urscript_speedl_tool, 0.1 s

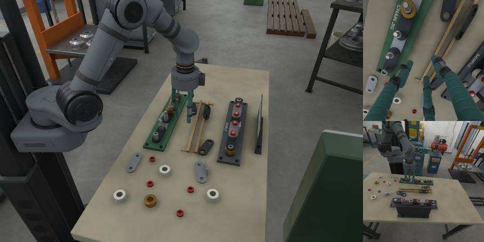R 9 635 842, 0 100 1, 58 -1 82, 53. Base. Camera 1581, 0 62 78, 100 1 0

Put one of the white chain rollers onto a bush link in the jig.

speedl(in_tool([-0.224, -0.191, 0.002, 0.00, 0.00, 0.00]), a=5)
rq_move(149)
set_base([0.000, 0.000, 0.00])
